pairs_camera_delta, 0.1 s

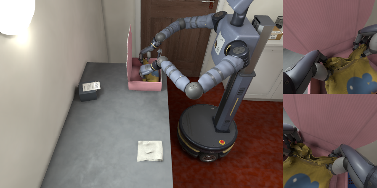R 24 -232 1651, -4 91 40, -100 -6 2, 4, tips 15 37 124, 21 55 125, 4 57 125, -12 50 122, -27 53 109. L 28 -144 1563, -1 41 91, 100 6 -1, 3, tips 14 -37 123, 21 -55 125, 4 -57 125, -12 -50 122, -27 -53 110. Base. Camera 1879, 1 -71 -70

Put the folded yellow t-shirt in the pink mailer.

R: position x=-6 y=+6 z=+6 rotation rx=+0.0 ry=+0.5 rz=-0.6 grip=-4 thumb thumb_x=+2 thumb_y=+16 thumb_z=-6 index index_x=-1 index_y=-10 index_z=-4 middle middle_x=+0 middle_y=-5 middle_z=-2 ring ring_x=+0 ring_y=+0 ring_z=+0 little little_x=+0 little_y=+0 little_z=+0 | L: position x=-6 y=+5 z=+5 rotation rx=+0.0 ry=+0.5 rz=-0.6 grip=-3 thumb thumb_x=+3 thumb_y=-16 thumb_z=-6 index index_x=-1 index_y=+9 index_z=-4 middle middle_x=+0 middle_y=+4 middle_z=-2 ring ring_x=+0 ring_y=+0 ring_z=+0 | base forward=+0 left=+0 turn_left=+0.0
